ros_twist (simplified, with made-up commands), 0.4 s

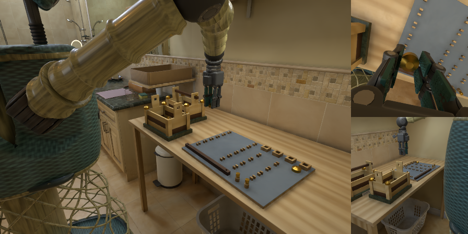R 704 -67 214, 0 0 -100, 38 -92 0, 29. Base. Camera 283 -859 491, 27 89 -36, 95 -30 -3

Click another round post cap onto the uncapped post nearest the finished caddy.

twist: {linear: {x: -0.093, y: 0.210, z: 0.028}, angular: {x: 0.01, y: -0.01, z: -0.04}}
gripper: {position: 0.000}
cmd_vel: {linear: {x: 0.000, y: 0.000}, angular: {z: 0.000}}
